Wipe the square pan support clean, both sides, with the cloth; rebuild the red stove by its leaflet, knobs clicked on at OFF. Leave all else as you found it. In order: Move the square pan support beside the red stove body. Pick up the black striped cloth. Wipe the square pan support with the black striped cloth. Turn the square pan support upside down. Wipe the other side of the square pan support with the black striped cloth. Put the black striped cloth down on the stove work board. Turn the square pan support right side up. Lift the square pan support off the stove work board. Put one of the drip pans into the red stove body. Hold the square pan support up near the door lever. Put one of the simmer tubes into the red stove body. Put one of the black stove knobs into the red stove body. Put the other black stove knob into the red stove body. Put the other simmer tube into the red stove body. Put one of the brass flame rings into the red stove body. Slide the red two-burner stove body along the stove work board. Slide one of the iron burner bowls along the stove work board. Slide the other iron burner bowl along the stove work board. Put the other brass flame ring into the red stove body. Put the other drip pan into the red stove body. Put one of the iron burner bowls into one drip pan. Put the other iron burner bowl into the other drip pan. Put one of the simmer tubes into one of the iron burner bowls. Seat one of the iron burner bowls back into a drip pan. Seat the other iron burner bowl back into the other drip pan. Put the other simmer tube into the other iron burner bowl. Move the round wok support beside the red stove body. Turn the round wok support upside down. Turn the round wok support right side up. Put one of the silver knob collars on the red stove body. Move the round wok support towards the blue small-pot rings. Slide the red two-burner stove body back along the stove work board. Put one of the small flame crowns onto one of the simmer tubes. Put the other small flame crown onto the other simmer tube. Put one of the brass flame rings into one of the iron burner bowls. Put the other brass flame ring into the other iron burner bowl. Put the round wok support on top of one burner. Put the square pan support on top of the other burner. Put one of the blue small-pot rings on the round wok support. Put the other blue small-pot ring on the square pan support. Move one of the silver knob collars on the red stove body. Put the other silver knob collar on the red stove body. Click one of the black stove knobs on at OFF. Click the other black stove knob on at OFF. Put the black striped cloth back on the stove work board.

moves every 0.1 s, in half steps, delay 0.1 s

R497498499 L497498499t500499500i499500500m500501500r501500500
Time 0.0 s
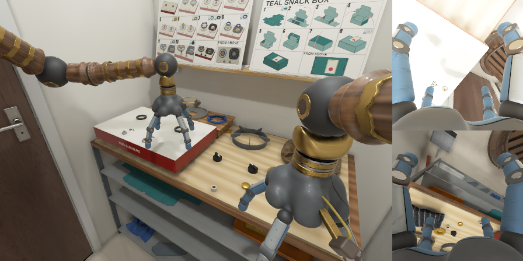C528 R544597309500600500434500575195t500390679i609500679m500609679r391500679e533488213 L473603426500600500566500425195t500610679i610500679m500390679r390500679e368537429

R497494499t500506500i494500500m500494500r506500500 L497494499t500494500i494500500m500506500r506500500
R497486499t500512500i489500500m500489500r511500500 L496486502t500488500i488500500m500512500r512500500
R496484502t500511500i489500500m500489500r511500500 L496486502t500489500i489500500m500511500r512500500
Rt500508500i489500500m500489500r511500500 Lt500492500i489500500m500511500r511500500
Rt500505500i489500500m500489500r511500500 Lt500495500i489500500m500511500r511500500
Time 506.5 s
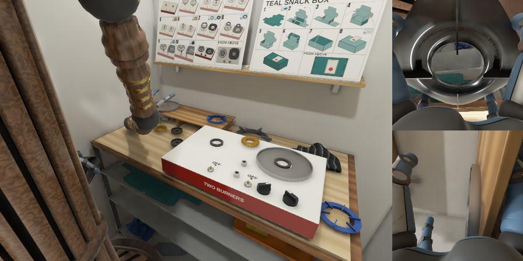C528 R449616558565485575453570554195t500390679i610500678m500610679r390500679e449581423 L359646413512598513401513495195t500626667i627500667m500373667r373500667e321565305

R503498501 Lt495459511
R504498503 Lt495458511
R504498503 Lt495458511
R503498501 Lt495459511
R504498500 Lt495459511
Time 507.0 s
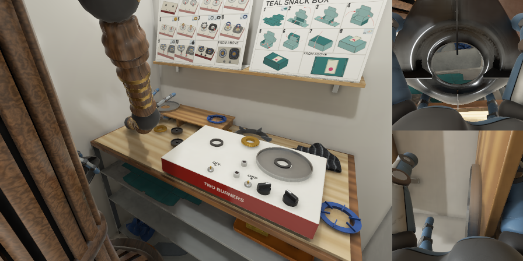C528 R450616559565485575453570554195t500390679i610500678m500610679r390500679e449580424 L359646413512598513401513495195t500626667i627500667m500373667r373500667e321565305

R505498502 Lt495459511
R504498503 Lt495458511
R504498503 Lt495458511
R506498504 Lt495459511
R506498504 Lt495459511
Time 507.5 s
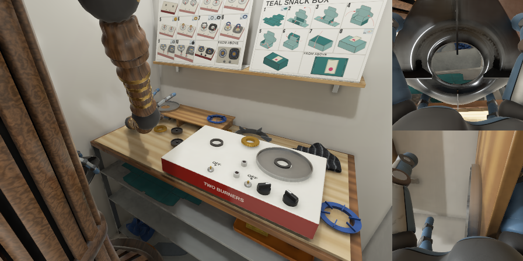C528 R450616559564486575453570554195t500390679i610500678m500610679r390500679e449580424 L358646413512598513401513495195t500626667i627500667m500373667r373500667e321565305

R501498497 Lt495459511
Lt495458511
Lt495458511
Lt495459511
Lt495459511
Lt495458511
Lt495458511
Lt495459511
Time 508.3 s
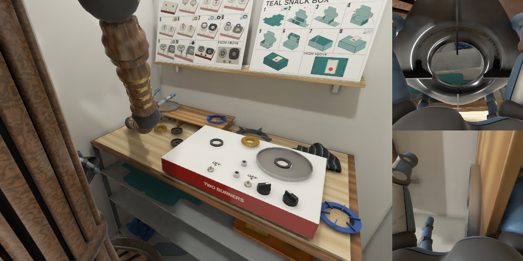C528 R450616559565486575453570554195t500390679i610500678m500610679r390500679e449580424 L359646413512598513401513495195t500626667i627500667m500373667r373500667e321566305

Lt495459511
R504500498 Lt495459511
R504502498498500501500 Lt495458511
R502502499 Lt495458511
R502502499500502500500 Lt495459511
R502502499 Lt495459511
Lt495459511
Rm502503499 Lt495458511
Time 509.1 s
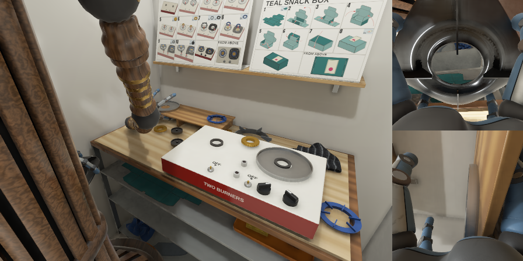C528 R450617559565486575453570554195t500390679i610500678m499608679r390500679e449580425 L359646413512598513401513495195t500626667i627500667m500373667r373500667e321566305

Lt495458511
Rm503504499 Lt495459511
Rm503505499 Lt495459511
Lt495459511
Rm504505498 Lt495458511
R501500497 Lt495458511
R500500496m504506497 Lt495459511
R499500494m504506497 Lt495459511
R498500492 Lt495458511
R495500491m504507497 Lt495458511
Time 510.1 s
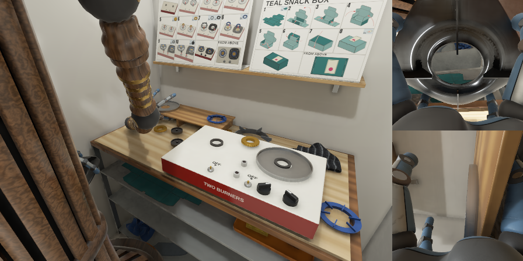C528 R450617559565486575453570554195t500390679i610500678m499608679r390500679e449580425 L359646413512598513401513495195t500626667i627500667m500373667r373500667e321566305

R495500491m504507497 Lt495459511
R495500491m504507497 Lt495459511
R496502493 Lt495459511
R498502492 Lt495458511m500567512
R498502492 Lt495458511
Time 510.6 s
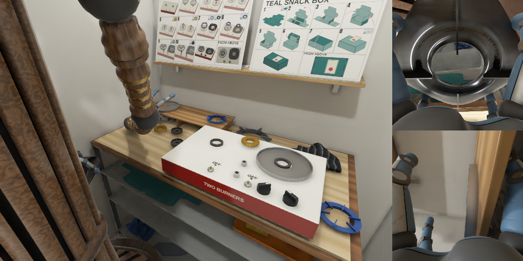C528 R449616558565486575453569554195t500390679i610500678m500609679r390500679e449581424 L359646413512598513401513495195t500626667i627500667m500373667r373500667e321566305

Lt495458511
R497500495 Lt495458511
Lt495458511
Lt495458511
R501500497 Lt495458511
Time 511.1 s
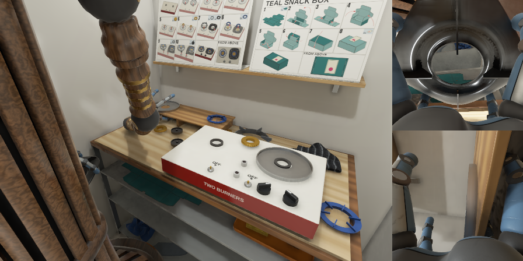C528 R448617557565486575453570554195t500390679i610500678m502612678r390500679e449581423 L359646413512598513401513495195t500626667i627500667m500373667r373500667e321566305

Rm499500501 Lt495458511
Rm498499501 Lt495458511
Rt500505500i494500500m498492501r505500500 Lt495458511
R500496496 Lt495458511
R495494491i495500500m499494500 Lt495458511
R493494486t500503499i495500500m500495500r504500499 Lt495458511
R490494480m500495500r504500500 Lt495458511
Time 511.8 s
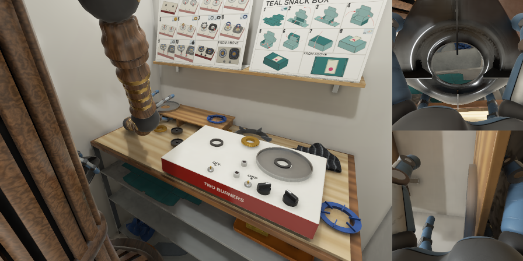C528 R448617556565486575453570554190t500395679i604500679m500605679r395500679e449582422 L359646413512598513401513495195t500626667i627500667m500373667r373500667e321566305

R485496476t500503500m500496500r504500500 Lt495458511
R482500473t500500501m500499500r501500500 Lt495458511
R480500470t500506502i489500502m500490502r511500502 Lt495458511
R481502472t500501500i499500500m500499500r501500500 Lt495458511
R485502474t500504500i494500501m500493501r506500501 Lt495458511
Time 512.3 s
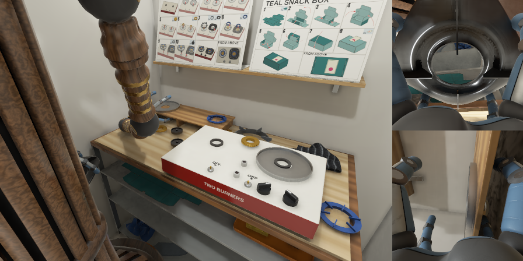C528 R443616550565486575453570553179t500399680i598500679m500598679r402500679e449584416 L359646413512598513401513495195t500626667i627500667m500373667r373500667e321566305

R488500481t500499499i505500499m500505499r495500499 Lt495458511
R493502486m500504499r496500499 Lt495458511
R495500491 Lt495458511
Lt495458511
Lt495458511
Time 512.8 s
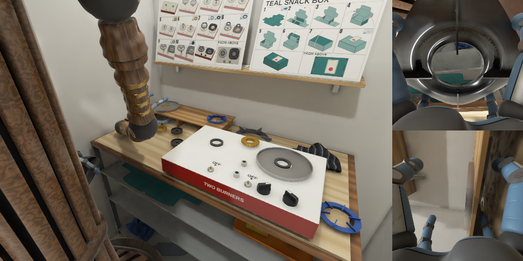C528 R440617545565486575453570554179t500401679i599500679m500599679r401500679e449586414 L359646413512598513401513495195t500626667i627500667m500373667r373500667e321566305

Lt495458511
Lt495458511
R502498499 Lt494458511
R502498504 Lt494458511
R502498508 Lt494458511
R504498512499498503500 Lt494458511
R505500518 Lt494458511
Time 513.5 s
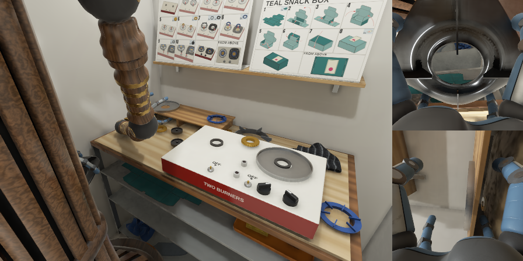C528 R440617547565486575453570554179t500401679i599500679m500599679r400500679e448585415 L359646413512598513401513495195t500626667i627500667m500373667r373500667e321566305

R506500524 Lt494458511
R505498527500498500500 Lt494458511
R506498526 Lt494458511
R508498525 Lt494458511
R510498524 Lt494458511
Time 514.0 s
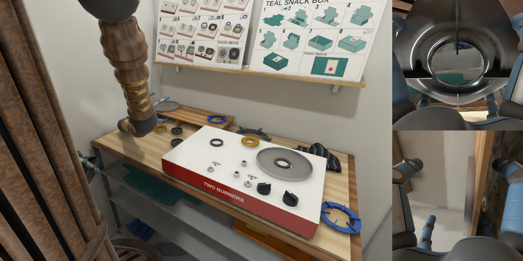C528 R441617553564487576452570553179t500401679i599500679m500599679r400500679e447582420 L359646413512598513401513495195t500626667i627500667m500373667r373500667e321566305

R511498521 Lt494458511
R511498521 Lt494458511
R510498520 Lt494458511
R510498515 Lt494458511
R509500509 Lt494458511
